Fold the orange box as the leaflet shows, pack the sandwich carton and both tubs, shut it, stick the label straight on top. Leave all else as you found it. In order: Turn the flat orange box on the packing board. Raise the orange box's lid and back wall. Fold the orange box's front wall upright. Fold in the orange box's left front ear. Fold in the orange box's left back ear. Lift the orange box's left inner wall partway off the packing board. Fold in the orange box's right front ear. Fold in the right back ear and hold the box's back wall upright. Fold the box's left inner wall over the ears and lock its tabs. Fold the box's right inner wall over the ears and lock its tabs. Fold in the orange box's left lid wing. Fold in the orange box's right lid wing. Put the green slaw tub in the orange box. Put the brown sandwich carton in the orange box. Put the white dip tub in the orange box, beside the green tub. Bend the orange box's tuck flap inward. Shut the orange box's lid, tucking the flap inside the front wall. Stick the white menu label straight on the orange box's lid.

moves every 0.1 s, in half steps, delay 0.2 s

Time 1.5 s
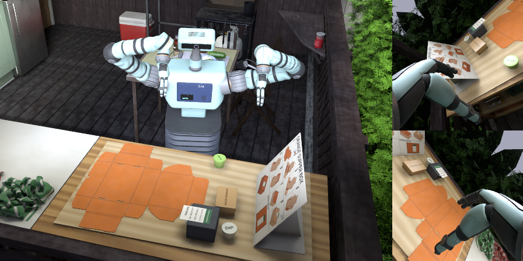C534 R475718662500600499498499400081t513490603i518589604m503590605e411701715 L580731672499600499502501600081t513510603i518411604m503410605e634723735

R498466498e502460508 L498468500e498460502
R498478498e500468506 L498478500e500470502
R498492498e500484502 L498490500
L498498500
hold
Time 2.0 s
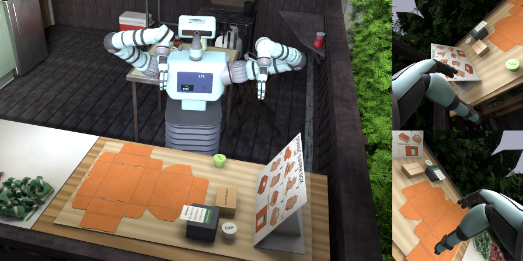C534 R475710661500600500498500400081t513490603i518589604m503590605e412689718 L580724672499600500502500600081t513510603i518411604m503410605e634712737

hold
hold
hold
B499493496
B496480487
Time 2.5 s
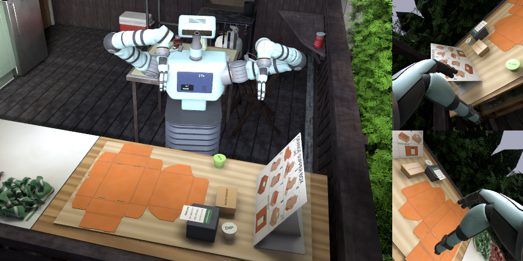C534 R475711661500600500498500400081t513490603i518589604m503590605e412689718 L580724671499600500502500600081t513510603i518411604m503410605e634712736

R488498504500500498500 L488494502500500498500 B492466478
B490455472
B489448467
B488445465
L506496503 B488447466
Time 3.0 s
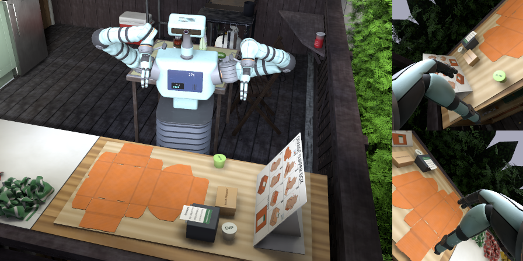C534 R450711668500600500491500400081t513490603i518589604m503590605e394690728 L556724670500600500509500600081t513510603i518411604m503410605e617711731

B489454471
B492465477
B495478486
R513496495
hold
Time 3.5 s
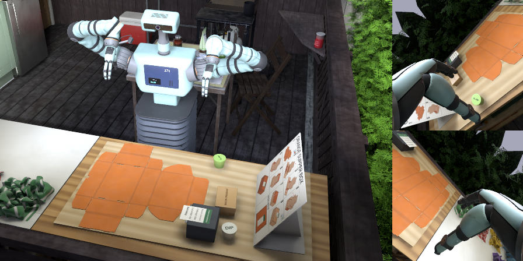C534 R412710683501600500480500402081t513490603i518589604m503590605e363689749 L518723673501600500520500598081t513510603i518411604m503410605e584712727

hold
hold
hold
hold
hold
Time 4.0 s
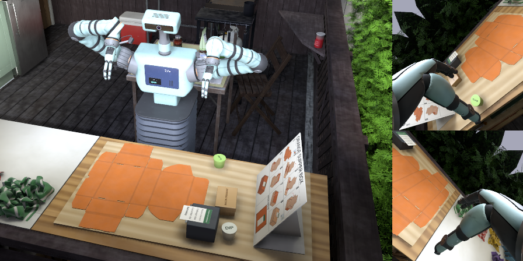C534 R414710681500600500480500402081t513490603i518589604m503590605e362689750 L520724672500600500520500598081t513510603i518411604m503410605e584712727

hold
hold
E501504
E504523
E509549
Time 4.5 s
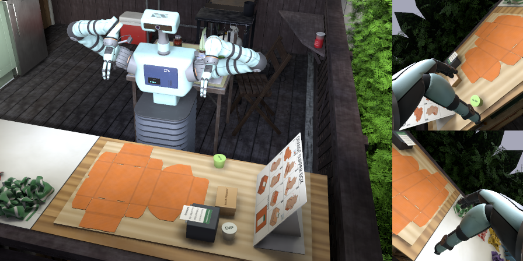C534 R414710682500600500480500402081t513490603i518589604m503590605e362689749 L519724673500600500520500598081t513510603i518411604m503410605e584712727

E512569
E512568
E509547
hold
hold
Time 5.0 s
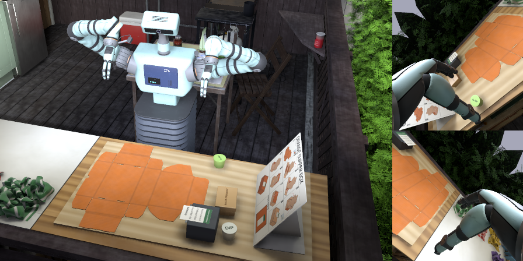C534 R414710682500600500480500402081t513490603i518589604m503590605e362689749 L519724673500600500520500598081t513510603i518411604m503410605e584712727

hold
hold
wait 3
R500500502500500498500
R506504497503500492500
R515508492506502483500e503506490
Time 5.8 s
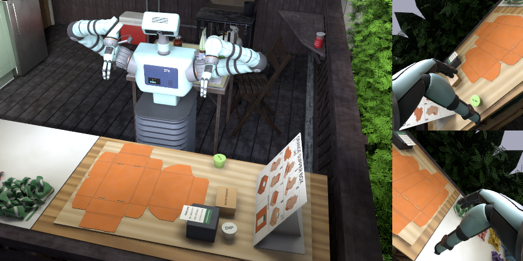C534 R414710682501600500480500402081t513490603i518589604m503590605e362690749 L519724673500600500520500598081t513510603i518411604m503410605e584712727

R522514487508504473500e502506488
R532518482513504464500e502512482
R539518475516508453500e501518476
R544516468518512441500e501524474
R551512461521518431500e500526472
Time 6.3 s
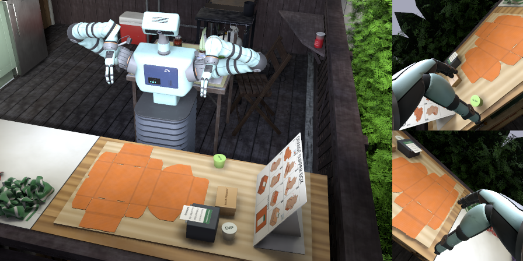C534 R420714679520598507479511403081t513490603i518589604m503590605e363691746 L519724673500600500520500598081t513510603i518411604m503410605e584712727

R552504453526526422500e500532468
R547490441531534413500e499536466
R537480426534542405500e501540464
R518472407539552396500e501546462
R489470388546560389500e499552464
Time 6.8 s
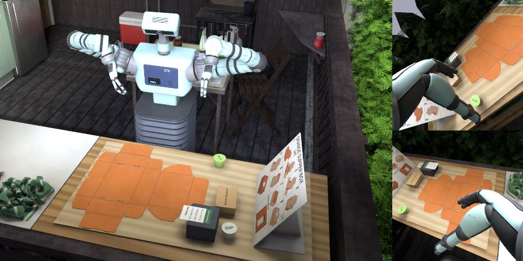C534 R437714664584553514481553417081t513490603i518589604m503590605e364700736 L519724673500600500520500598081t513510603i518411604m503410605e584712727

R454474369549568384500e501556462
R414486356555576382500e499562466
R375510353558582377500e502560467
R348540361564586372500
R341564382570584361500
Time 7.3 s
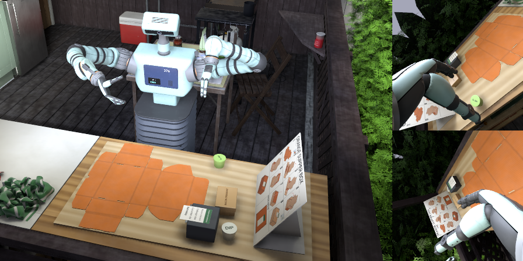C534 R429706632588467466514586451081t513490603i518589604m503590605e364712729 L519724673500600500520500598081t513510603i518411604m503410605e584712727

R363584409571574351500
R399594437565562350500
R428602459557556353500
R448610477552554358500
R466616490547552367500e531538478
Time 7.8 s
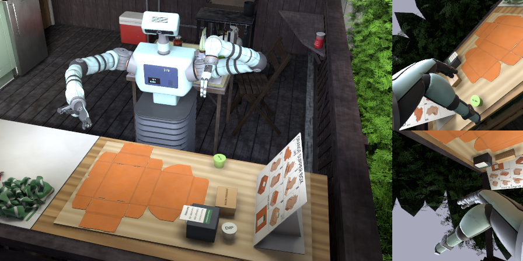C534 R387728598470476408587532463081t513490603i518589604m503590605e369729719 L519724673500600500520500598081t513510603i518411604m503410605e584711727

R480616503542550375500e530534480
R493610511537550386500e528534482
R502602518535548398500e527530488
R509592523530544411500e523528489
R515578524526540424500e521526491
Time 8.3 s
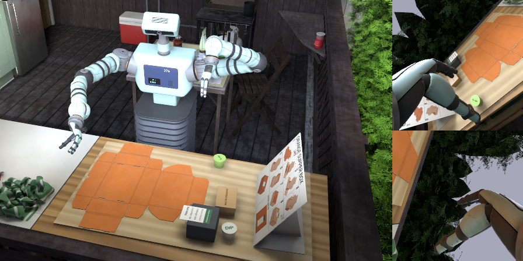C534 R380759597453559434558464427081t513490603i518589604m503590605e374737715 L519724673500600500520500598081t513510603i518411604m503410605e584712727

R517564522522536437500e521524491
R515552520520530451500e519520493
R513538518515522464500e515514494
R508522513509516477500
R505508509505508489500
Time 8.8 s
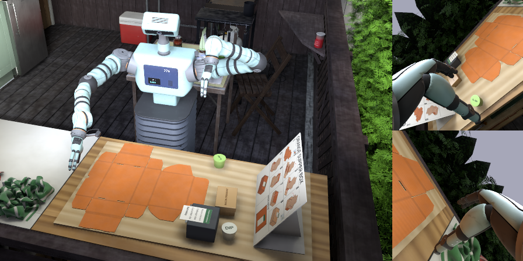C534 R385783603491594466497466406081t513490603i518589604m503590605e379744713 L519724673500600500520500598081t513510603i518411604m503410605e584712727

hold
hold
R499496506500500500500
hold
L486500488498504498500
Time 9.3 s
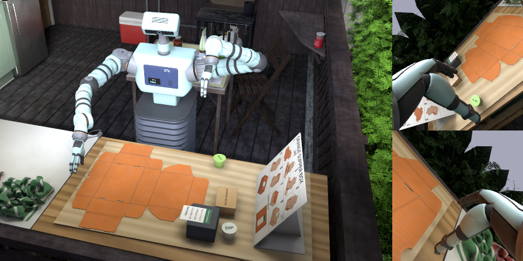C534 R386785604496595469489469405081t513490603i518589604m503590605e379744713 L519724673500600500520500598081t513510603i518411604m503410605e584712727

L457508451494512499500
L433520422490520497500
L424532413486524500500
L423544420486524502500
L424556429486522504500
